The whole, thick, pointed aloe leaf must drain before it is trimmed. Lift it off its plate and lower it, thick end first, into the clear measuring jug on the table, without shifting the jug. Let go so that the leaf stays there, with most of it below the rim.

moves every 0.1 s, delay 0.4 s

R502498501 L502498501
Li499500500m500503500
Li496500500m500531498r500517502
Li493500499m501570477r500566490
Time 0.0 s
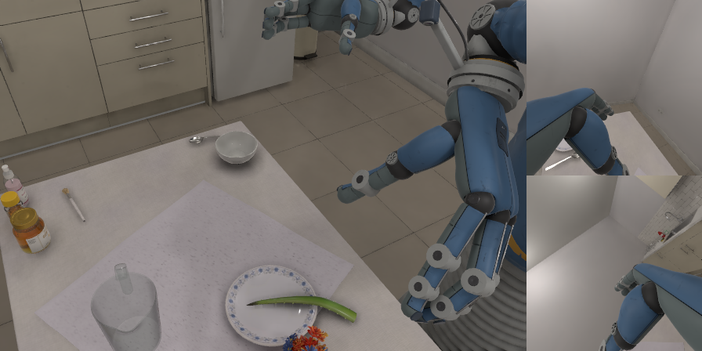C543 R525617491452506413413483547153t526483696i537667699m507668700r478668694e632538574 L539619344435573482468495595154t526517696i537333699m507332700r478331694e622530307

R501499501 Li491500499m503586440r502594454
Lm503563432r504581417
Lm503527451r504538425
L501498500
Lm500502490
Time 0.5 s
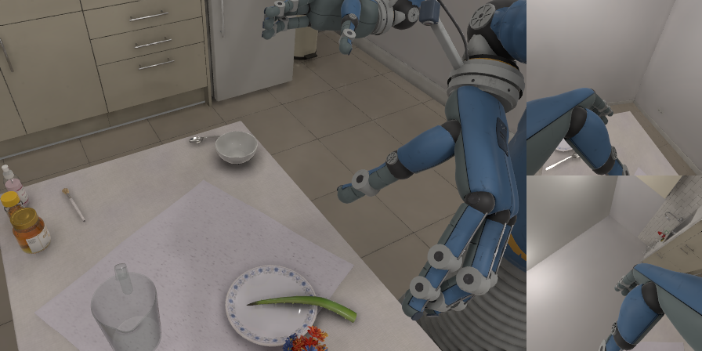C543 R525617491452506413413484547153t526483696i537667699m507668700r478668694e633538574 L539619344435573482468495595132t526517696i532334698m507385688r478376692e622530307

Lm500501493r500500497
hold
hold
hold
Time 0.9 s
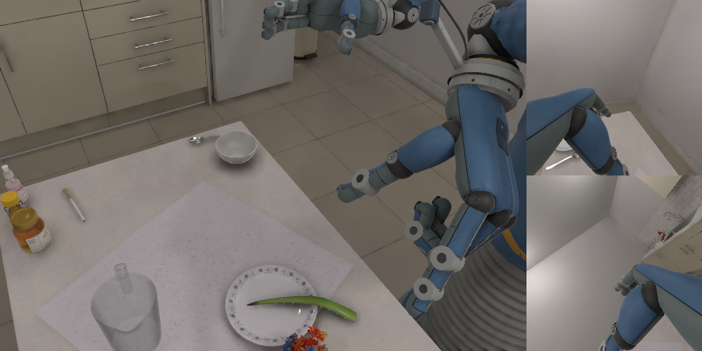C543 R525617491452506413413484547153t526483696i537667699m507668700r478668694e633538574 L539619344435574482468495595111t526518696i527333697m511429626r482435608e622531307

hold
L494501505497504500500t500494502i500514502
L486504509494508500500t500489502i500519502
L476508514491512499500t500489501i500517501
L470511516488515499500t500488500i500513500
L465512518487518499500t500490499i500513500
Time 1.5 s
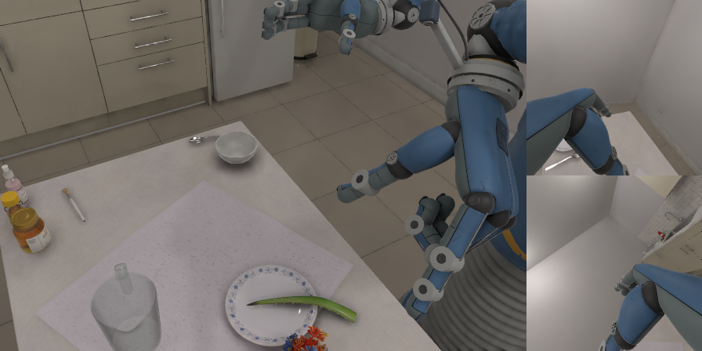C543 R525617491452506413413484547153t526483696i537667699m507668700r478668694e633538574 L539619344435573482468495595110t526518696i527333698m511430620r482435606e622530307

L464514519486519499500t500488500i500513500
L466515519487520499500t500487500i500513500e471502523
L468518517487520499500t500487500i500513500e471505522
L471521516487520499500t500488500i500512495e472508518
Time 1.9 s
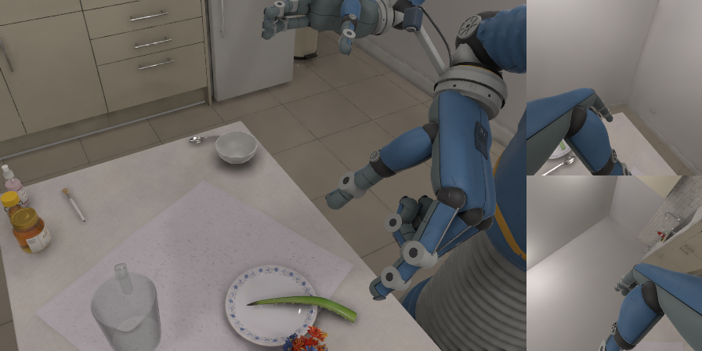C543 R525617491452506413413484547153t526483696i537667699m507668700r478668694e633538574 L530622349433572483481506598084t527503698i527356700m511430620r482435606e614528315

L473523514487520499500t499489500i501512488e472510518
L475526514487519499500t499489500i503512480
L477528513487519499500t500490496i503510484
L480530512486520499500t501490491i502510491
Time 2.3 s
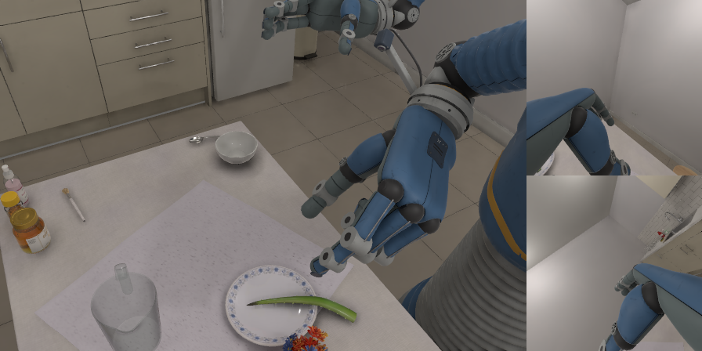C543 R525617491452506413413484547153t526483696i537667699m507668700r478668694e633538574 L518628355431571486504523597060t527487698i527373699m511430620r482435606e605528323

L483531510486520499500t502490484i501508498
L486531508487519499500t503490482
L489531506487519499500t502488487
L493531505487519499500t501490493
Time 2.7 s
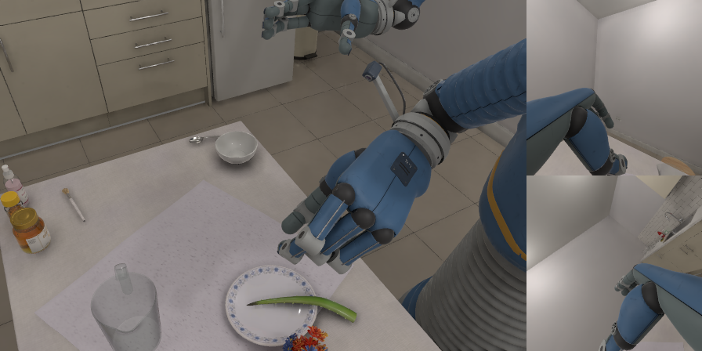C543 R525617491452506413413484547153t526483696i537667699m507668700r478668694e633538574 L509638360430571490525538589038t527474696i530389679m511430620r482435606e597531329

L496530504486519499500t500493499e479516509
L500529503486519498500t500501503i501505498m500500498r500500498
L503529502486518498500t500506502i500501500m500499500r500500501
L505528502487519498500t500497499r500500501
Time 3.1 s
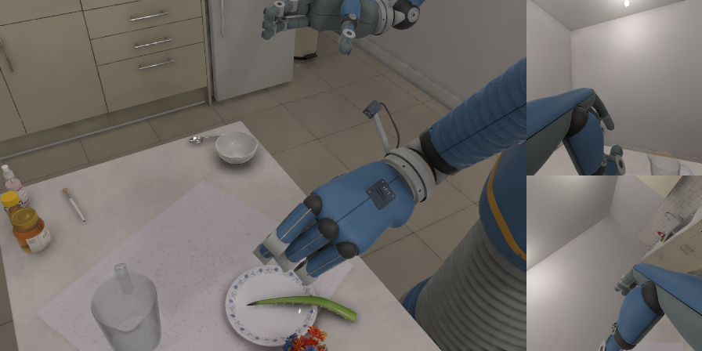C543 R525617491452506413413484547153t526483696i537667699m507668700r478668694e633538574 L503649363429570495545551573021t530460677i531396678m511430620r482435606e589535334

L507526502487519498500r500500501
L508523503487519498500
L510520504486518498500
L512518506486518498500
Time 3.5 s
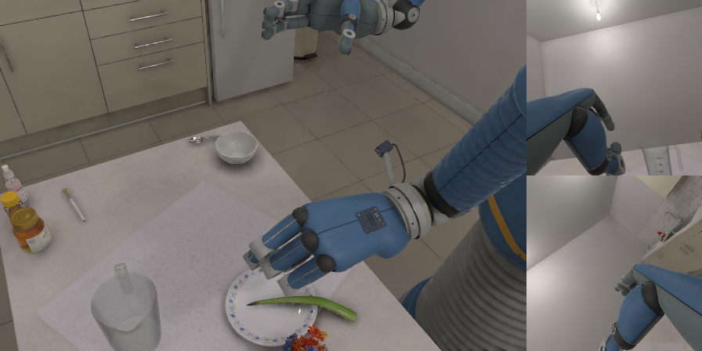C543 R525617491452506413413484547153t526483696i537667699m507668700r478668694e633538574 L502659364429571499560561552020t529460679i532398678m511430619r482435606e584539337

L513516507486518498500
L515514508487518498500
L515512509487518498500
L516511511487518498500
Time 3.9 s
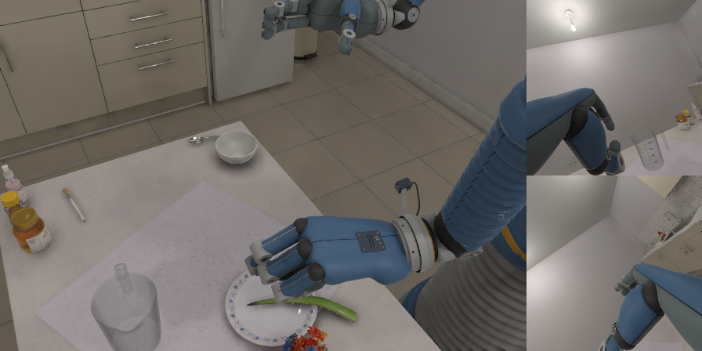C543 R525617491452506413413484547153t526483696i537667699m507668700r478668694e633538574 L504668365431572503570566526015t529454676i531397678m511430620r482435607e580542341

L516510512486518498500
L516509514486518498500
L517508516486518498500
L517507517486519498500
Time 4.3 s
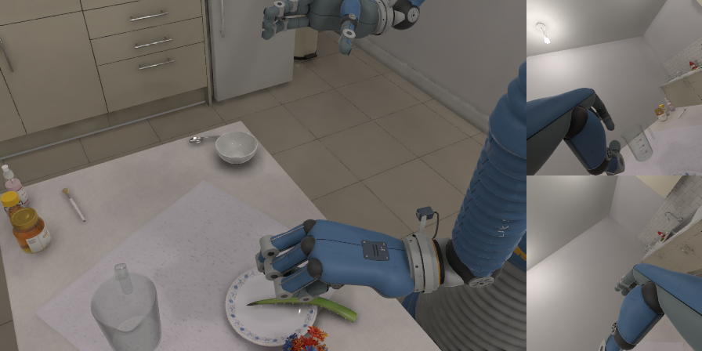C543 R525617491452506413413484547153t526483696i537667699m507668700r478668694e633538574 L509673368433574506574567499015t529454676i531397678m511430620r482435607e577543347

L517506518486519497500
L516507518486519497500
L515507519487518497500
L514508520487518498500
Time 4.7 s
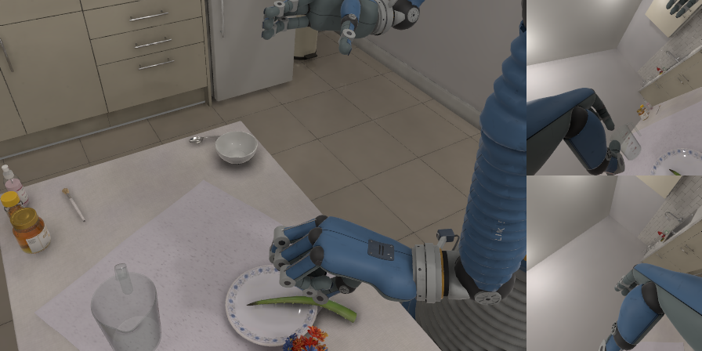C543 R525617491452506413413484547153t526483696i537667699m507668700r478668694e633538574 L515677373435576508572564472015t529453676i531397678m511430620r482435607e574542355

L513508519486518498500
L512510519486519498500
L510511518486519498500
L508512517486519498500
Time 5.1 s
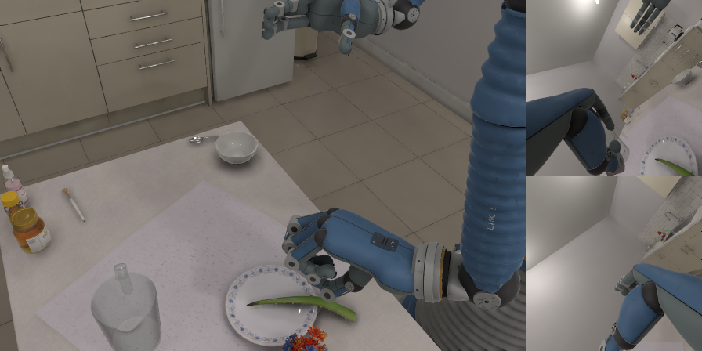C543 R525617491452506413413484547153t526483696i537667699m507668700r478668694e633538574 L520680379439579509564555447015t529453676i531397678m511430620r482435607e573541366

L506514517486518498500
L504517516486518498500
L502520514486518498500
L499528511486519498500
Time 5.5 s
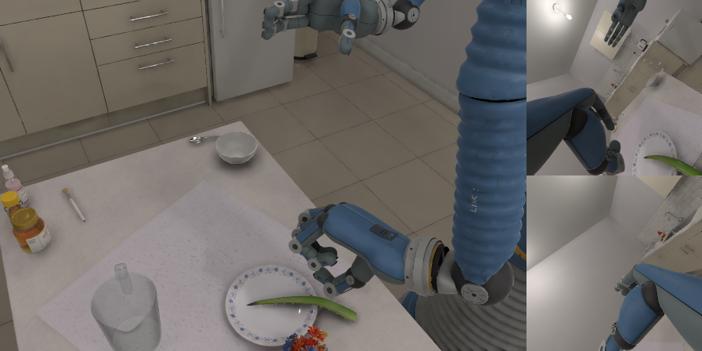C543 R525617491452506413413484547153t526483696i537667699m507668700r478668694e633538574 L524684385442581509550544425015t529453676i531397678m511430620r482435607e572541377

L496535508486519498500
R502498500 L492541506487518498500
L490542504488517498500
L490536502490513499500
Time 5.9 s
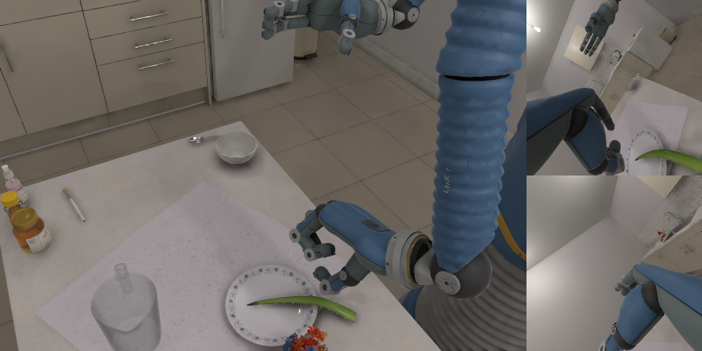C543 R525617491452506413413484547153t526483696i537667699m507668700r478668694e633538574 L525691390446584507532529410015t529453676i531397678m511430620r482435607e570544390

L493527501492510500500
L497514501495505500500
hold
L501499501
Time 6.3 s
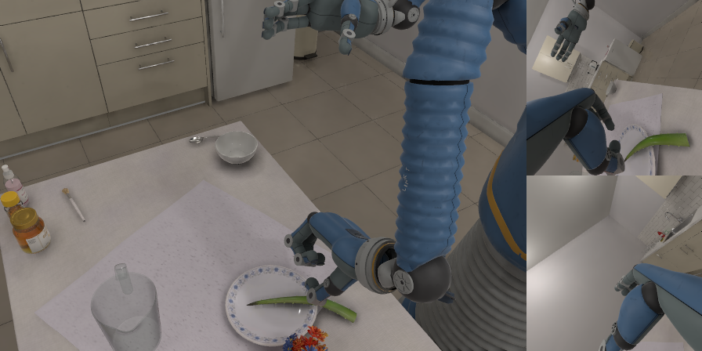C543 R525617491452506413413484547153t526483696i537667699m507668700r478668694e633538574 L522705392449586506512514402015t529453676i531397678m511430620r482435607e565555397

hold
hold
hold
hold
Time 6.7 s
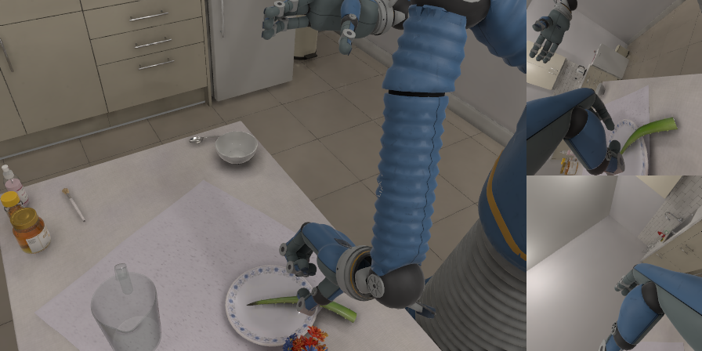C543 R525617491452506413413484547153t526483696i537667699m507668700r478668694e633538574 L520711392450586505505508401015t529453676i531397678m511430620r482435607e564558400

hold
L502496500
hold
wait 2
L501498501
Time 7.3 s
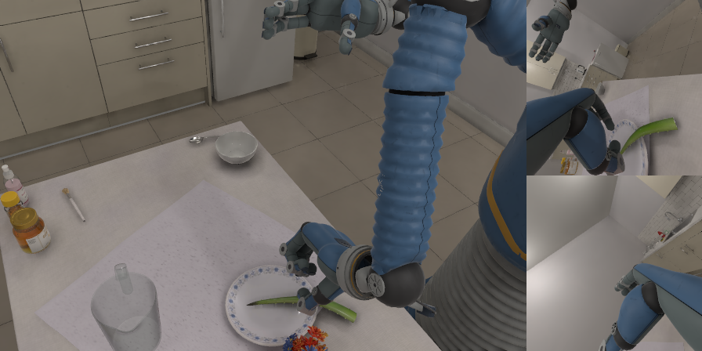C543 R525617491452506413413484547153t526483696i537667699m507668700r478668694e633538574 L520711392450586504506508401015t529453676i531397678m511430620r482435607e564558400

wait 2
L495508501
L489518501
L483528501
L483531501
L487527501
